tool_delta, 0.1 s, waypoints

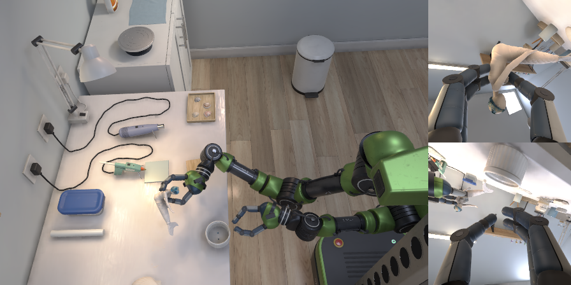R 10 1184 475, -96 22 -18, 26 42 -87, 9, tips 0 -14 145, 12 12 146, -12 12 146. L -236 1148 580, -81 -26 -53, 37 47 -80, 24, tips 0 20 145, 12 -22 146, -12 -21 146. Camera 2061, -5 82 57, 100 6 0

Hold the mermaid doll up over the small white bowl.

R494497500500500501499t500499500i500501500m500501500 L486513496497488488486t500478491i500519493m500518493
